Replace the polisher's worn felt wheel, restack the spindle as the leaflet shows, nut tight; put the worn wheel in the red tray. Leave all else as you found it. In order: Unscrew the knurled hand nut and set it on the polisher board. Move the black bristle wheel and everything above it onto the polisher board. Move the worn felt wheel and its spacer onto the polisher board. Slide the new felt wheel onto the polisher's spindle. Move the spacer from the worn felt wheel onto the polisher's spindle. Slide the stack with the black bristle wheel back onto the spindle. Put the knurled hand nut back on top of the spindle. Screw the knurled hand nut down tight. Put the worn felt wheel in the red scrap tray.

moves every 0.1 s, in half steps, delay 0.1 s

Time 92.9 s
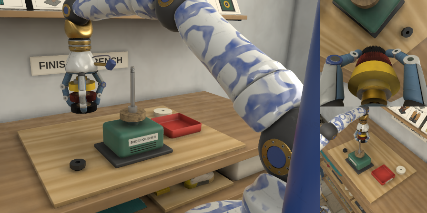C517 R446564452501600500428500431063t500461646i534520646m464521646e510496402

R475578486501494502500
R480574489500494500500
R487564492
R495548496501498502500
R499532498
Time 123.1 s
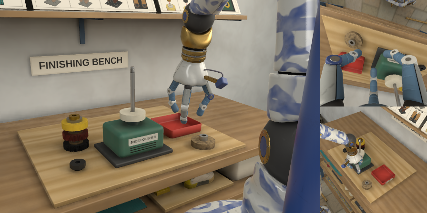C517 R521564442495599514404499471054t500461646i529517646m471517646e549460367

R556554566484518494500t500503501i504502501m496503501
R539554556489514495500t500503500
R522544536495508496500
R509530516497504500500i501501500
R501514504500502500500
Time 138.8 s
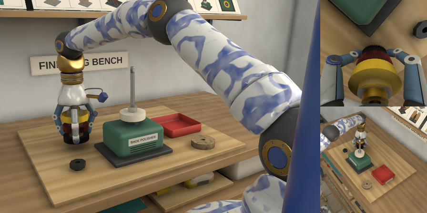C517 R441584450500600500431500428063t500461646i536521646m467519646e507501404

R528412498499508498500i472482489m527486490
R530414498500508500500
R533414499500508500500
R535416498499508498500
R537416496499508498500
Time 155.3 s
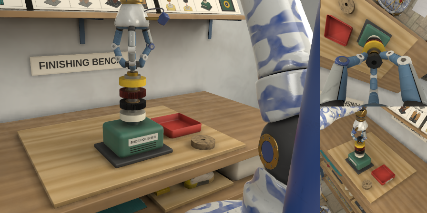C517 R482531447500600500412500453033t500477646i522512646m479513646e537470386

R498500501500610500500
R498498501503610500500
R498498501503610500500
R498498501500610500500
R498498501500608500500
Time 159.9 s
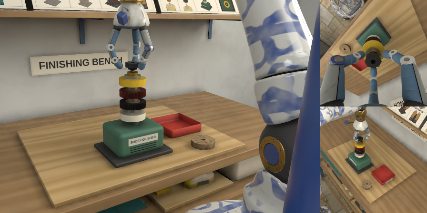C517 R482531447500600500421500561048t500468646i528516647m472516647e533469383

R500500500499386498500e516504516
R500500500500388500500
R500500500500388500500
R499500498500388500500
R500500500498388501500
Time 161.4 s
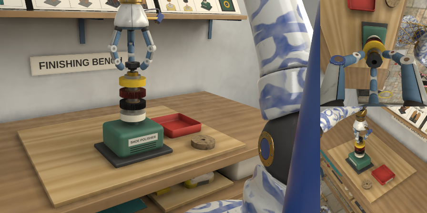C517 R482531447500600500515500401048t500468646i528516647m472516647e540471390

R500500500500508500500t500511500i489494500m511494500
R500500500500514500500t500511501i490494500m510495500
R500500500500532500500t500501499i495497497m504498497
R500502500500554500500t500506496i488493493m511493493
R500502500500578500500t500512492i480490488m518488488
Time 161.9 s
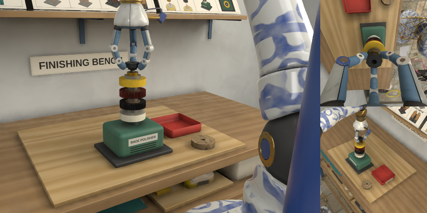C517 R482531447500600500496500400036t500475647i524513648m478514647e540471389

R500500500500598500500t500512494i481491490m516489491
R500498500500606500500t500513494i479491490m517488491
R500496500502608499500
R500496500502608499500
R500496500501608502500
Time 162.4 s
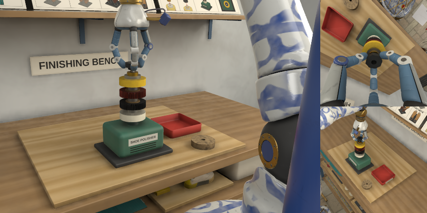C517 R482532447500600500419500441033t500475646i523511646m479512646e537470386

R500496500501608502500
R500496500500608500500
R498496501500608500500
R498496501502608499500
R499496498502608499500i479493491
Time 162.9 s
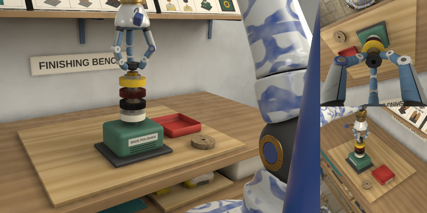C517 R482532447500600500406500535033t500475646i523511646m479512646e534469384

R499496498500608500500
R500496500500608500500
R498496501500606500500
R498496501502606499500
R500496500503608500500
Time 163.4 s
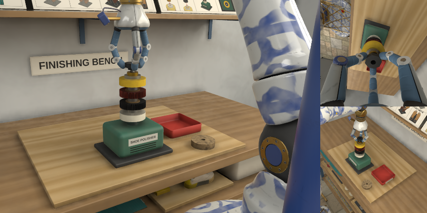C517 R482532447500600499477501597033t500475646i521512646m478511646e531469382

R500496500503608500500i482493492
R500496500500608500500e496500498
R498496501500608500500
R498496501500608500500
R499496498500608500500
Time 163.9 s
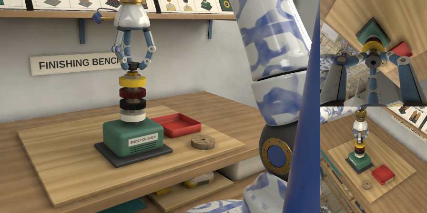C517 R482532447500600500568500573034t500475646i521512646m478511646e529468380

R500496500502608499500
R500496500502608499500i483491491m520490490
R500496500501608502500
R500496500501608502500
R498494501500602500500
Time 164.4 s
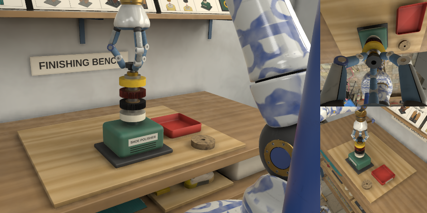C517 R482532447500600500599500483034t500476645i522512646m478512646e526468378

R498494501500564500500
R500496500500524500500
Ri481490491m519488490
hold
Rt500507497i487494495m512492494
Rt500503499i496498498m504497498
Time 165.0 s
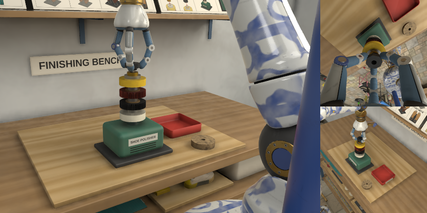C517 R482532447500600500585500447034t500476645i522513646m479513646e525468377

R500496500500496500500t500499500i501500500m500501500
R500496500500486500500t500499500i501501500m499501500
R500498500500472500500t500498500i501501500m499501500
R500500500500452500500t500498500i501501500m499501500
R500502500500432500500t500496500i503501500m497502500
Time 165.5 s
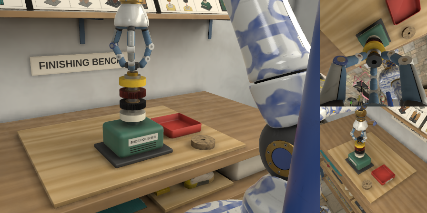C517 R482531447500600500592500460039t500474646i524514647m476514647e525468377

R500502500500414500500t500498500
R502500499500402500500t500498500m497501500
R502498499500396500500t500498501
R500498500500394500500i501501500
R501500502500394500500t500498501
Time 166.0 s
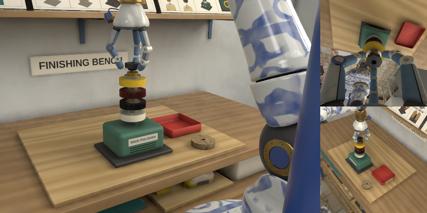C517 R482532447500600500591500542046t500470646i527515647m473516647e527468378

R500500500498396501500
R500500500498396501500t500499500
R500500500500394500500
R500500500500394500500
R500498500500396500500
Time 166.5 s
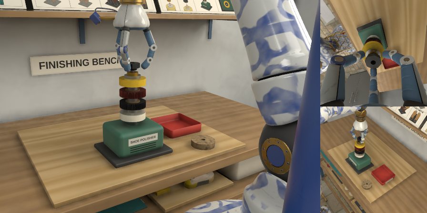C517 R482532447500600500517500599048t500468647i528516647m472516647e529468380

R500500500500396500500e514504512
R500500500500394500500
R500500500497394500500
R500500500499396498500
R500500500500396500500
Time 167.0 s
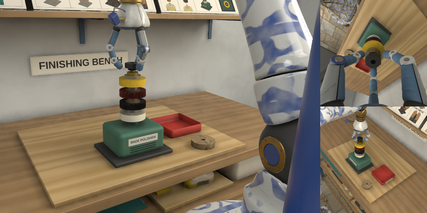C517 R482532447500600500429500570048t500468647i528516647m472516647e533469382

R502500499500396500500
R500500500497394500500
R500500500499394498500
R500500500500396500500
R500498500500396500500
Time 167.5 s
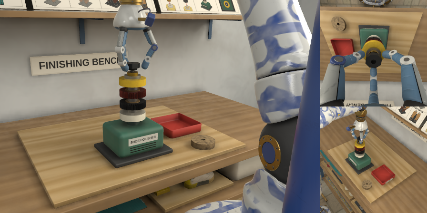C517 R482532447500600500402500482048t500468647i528516647m472516647e535469385

R500500500498394501500
R500500500498394501500
R500500500500396500500
R500500500500396500500
R500500500500394500500e517506517
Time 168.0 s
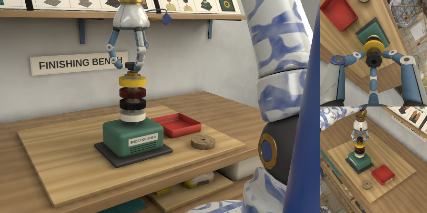C517 R482532447500600500458500409048t500468647i528516647m472516647e538470387

R500500500500402500500
R501500502500438500500
hold
R502498499500496500500
hold
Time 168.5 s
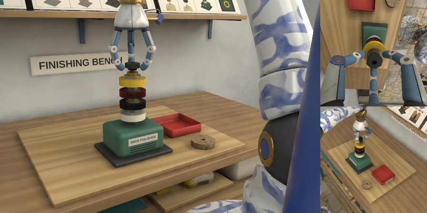C517 R482532447500600500514500401048t500468647i528516647m472516647e541471390

hold
R500500500500502500500t500503500i497498500m503498500
R500500500500504500500t500509500i492495500m508496500
R500500500500506500500t500512500i489494500m511494500
R500500500500514500500t500502499i497498499m503498499
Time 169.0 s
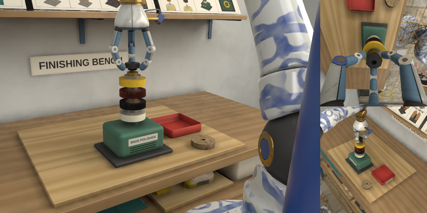C517 R482532447500600500513500401038t500474647i524514647m476514647e541471390

R500500500500532500500t500505497i491495495m508495495
R500500500500554500500t500511494i483491491m516490491
R500498500500578500500t500515493i479489489m520488489
R500498500502598499500i479490490
R500498500502606499500t500514494
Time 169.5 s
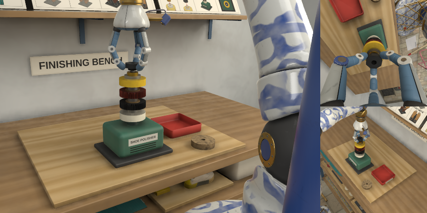C517 R482532447500600500466500406034t500476646i523512646m478513646e539471389

R500496500501608502500
R497496500501608502500i479491490
R497496500500608500500m518489491
R498496501500608500500
R499496498502608499500
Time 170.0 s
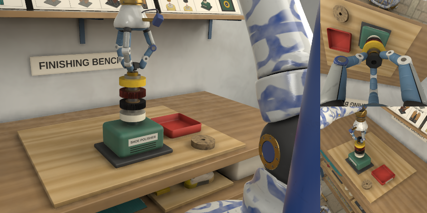C517 R482532447500600500403500476034t500475646i523511646m479512646e536469385

R499496498502608499500i478492490
R497496500500608500500
R498496501501608502500
R498496501501608502500
R498496501502608499500
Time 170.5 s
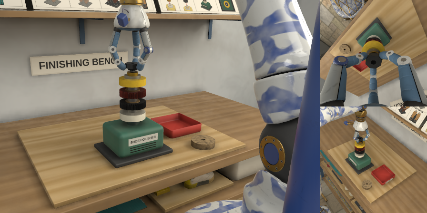C517 R482532447500600500427500568034t500475646i522511646m478511646e533469383

R498496501502608499500
R498496501500608500500
R498496501501608502500
R498496501502608499500i480492490m520491490
R498496501502606499500
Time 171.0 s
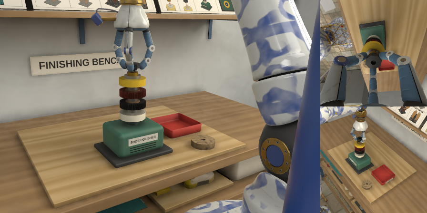C517 R482532447500600500517500599034t500475646i522512646m477511646e530468381

R498496501500606500500
R500494500501608502500
R500494500503608500500
R500494500502608499500
R500494500500608500500
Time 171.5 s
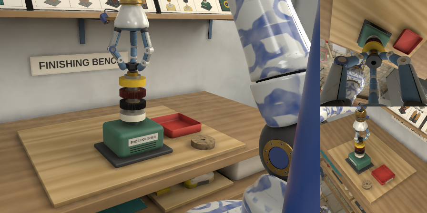C517 R482532447500600500591500541034t500476646i522512646m477512646e527468379

R500494500500608500500
R500494500500608500500m521490489
R500494500502600499500e496500498
R500494500502564499500
hold
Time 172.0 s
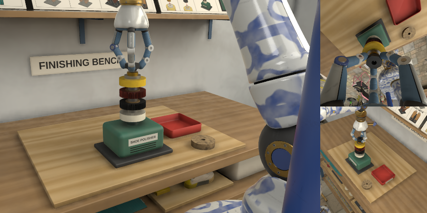C517 R482532447500600500587500451034t500476646i522512646m478513646e525468377

R500494500500504500500
hold
Rt500510496i484494493m516491493
Rt500503499i494498498m506497498
R500494500500496500500t500499500i501500500m499500500
R502496499500486500500t500499500i501500500m499500500
R502500499500472500500t500498500i501500500m499501500
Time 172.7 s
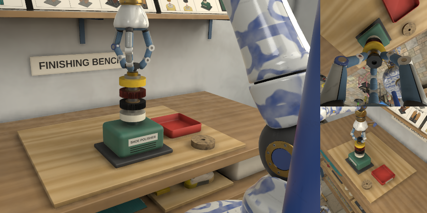C517 R482532447500600500585500448036t500476646i523513647m477514647e525468377

R502502499500452500500t500498500i502501500m499501500
R500502500500432500500t500496500i503502500m497502500
R500500500500414500500
R500500500500402500500t500497500
R500500500498396501500t500498501i502501500
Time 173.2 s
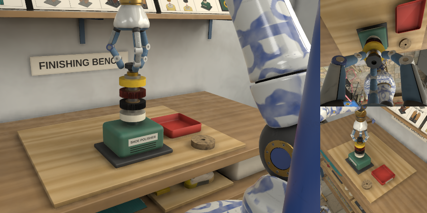C517 R482532447500600500600500496044t500471646i526515647m473515647e526468378

R500500500498394501500t500498501i501501500
R500498500500394500500
R500498500500396500500t500499500
R500500500500396500500
R500500500500396500500
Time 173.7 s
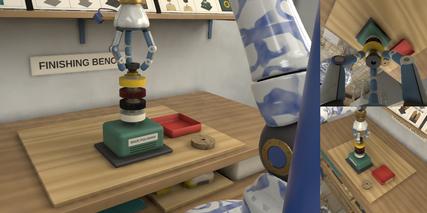C517 R482532447500600500561500579048t500468647i528516647m472516647e529468380

R503500500500396500500
R502500499500394500500
R500500500499394498500
R500498500499396498500
R500500500498396501500
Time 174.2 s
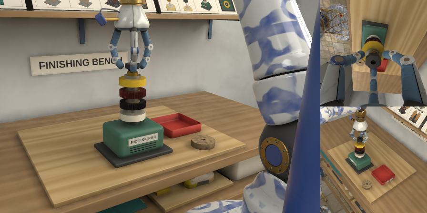C517 R482532447500600501470500595048t500468647i528516647m472516647e531468381

R501500502498394501500
R500500500500394500500
R500500500500396500500
R500500500500396500500e515504514
R500500500499394498500
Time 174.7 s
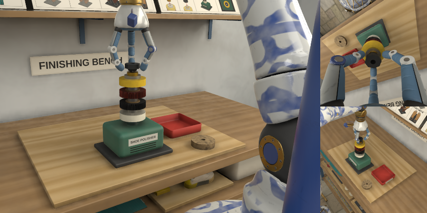C517 R482532447500600500405500530048t500468647i528516647m472516647e534469383

R500500500499394498500
R500498500500396500500
R500500500500396500500
R500500500500394500500
R500500500498394501500
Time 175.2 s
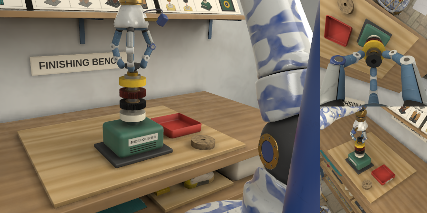C517 R482532447500600500415500447048t500468647i528516647m472516647e537470386

R500500500500396500500
R500500500500396500500
R500500500500402500500
R500500500500438500500
R502498499500476500500
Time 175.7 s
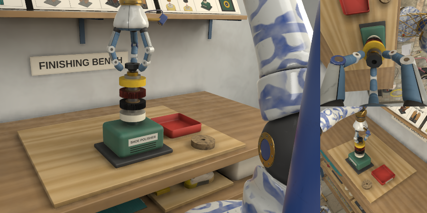C517 R482532447500600500504500400048t500468647i528516647m472516647e540471389

hold
hold
R500500500500502500500t500503500i497498500m504498500
R500500500500504500500t500509500i493495500m508495500
R500500500500506500500t500512500i489494500m511494500
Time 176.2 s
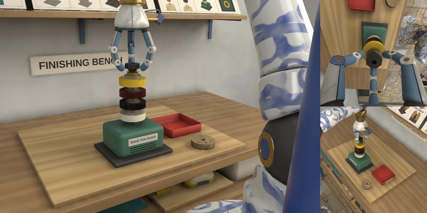C517 R482532447500600500514500401047t500468647i527516647m473515647e540471389

R500500500500514500500t500502499i497499499m503498499
R500500500500532500500t500505497i491495496m509495495
R500500500500554500500t500511494i484491491m517490490
R500498500500578500500t500516493i479489489m521488488
R500498500500598500500t500515494m520488490
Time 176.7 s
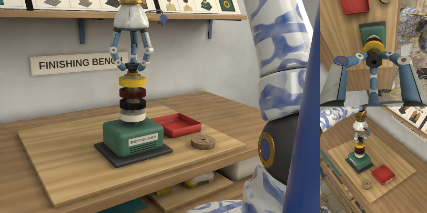C517 R482532447500600500490500400034t500475646i523512646m479512646e539471388

R500498500500606500500t500514494
R500496500502608499500m519488490
R500496500502608499500
R500498500500608500500
R500496500500608500500
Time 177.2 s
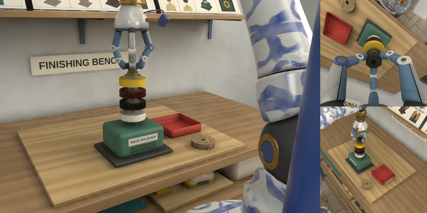C517 R482532447500600500414500449033t500475646i523512646m479512646e536470385

R500496500500608500500
R499496498501608502500
R499496498503608500500
R499496498502608499500
R498496501500608500500
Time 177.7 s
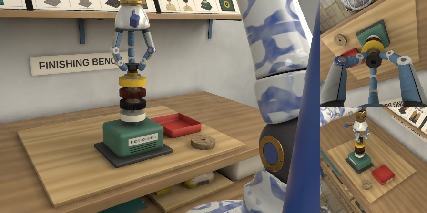C517 R482532447500600500410500544033t500475646i522511646m479511646e533469383

R498496501500608500500i480491491
R500496500500608500500
R499496498501608502500e497498495
R497496500503608500500
R498496501502608499500
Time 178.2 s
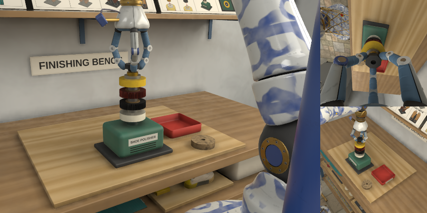C517 R482533447500600500487500599033t500475646i521512646m478511646e531468381

R498496501500608500500
R500496500501608502500
R499496498500606500500t500515494i483490491m522491489
R497496500500608500500
R498496501502608499500
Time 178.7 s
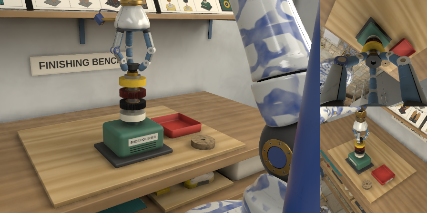C517 R482533447500600500575500566033t500475646i521512646m478511647e528468379

R498496501502608499500
R498496501500608500500
R498494501500608500500i481489490m521488489
R500494500502600499500
R500496500502564499500
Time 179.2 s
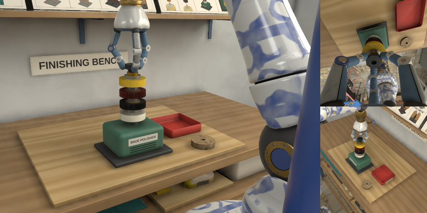C517 R482533447500600499596500473033t500476646i522513646m479513647e525469378

hold
R501494502500504500500
hold
Rt500510496i485492493m515491492
Rt500503499i495497498m505497498
R500496500501496502500t500499500i501500500m499500500
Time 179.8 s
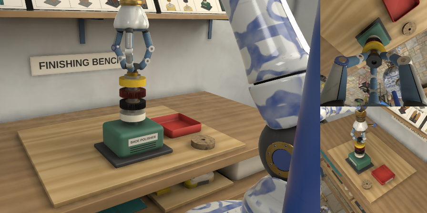C517 R482533447500600500585500447033t500476646i522513646m479513647e524469377

R500496500500484500500t500499500i501500500m499500500
R500498500500472500500t500498500i501500500m499501500
R500502500500452500500t500498500i502501500m499501500
R500502500500432500500t500495500i504502500m496503500
R500500500500414500500t500495500m496503499
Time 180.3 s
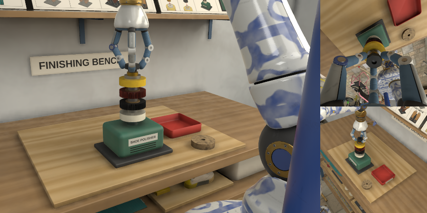C517 R482532447500600500594500466039t500473646i524514647m476514647e525468377

R500500500500402500500
R502500499500396500500
R500500500498396501500t500499500m499500500
R500498500498396501500
R500498500500396500500
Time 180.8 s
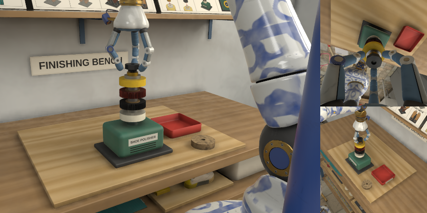C517 R482532447500600500586500550048t500468646i528516647m472516646e527468379

R500500500500394500500
R501500502500394500500
R501500502500396500500e515500511
R502500499500396500500
R500500500500396500500
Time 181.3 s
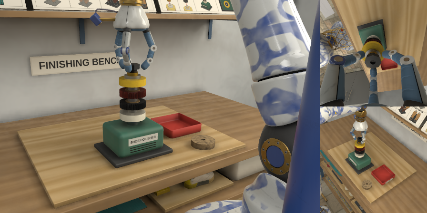C517 R482532447500600500518500598048t500468646i528516647m472516646e530468381

R500500500499396498500
R500500500497394500500
R500500500498394501500
R500500500500396500500
R500498500500396500500
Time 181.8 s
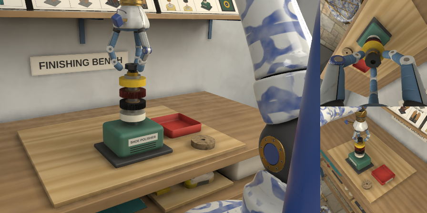C517 R482533447500600500423500564048t500468646i528516647m472516646e533469383

R500500500500396500500
R500500500500396500500
R500500500499394498500
R500498500499402498500
R500500500500438500500
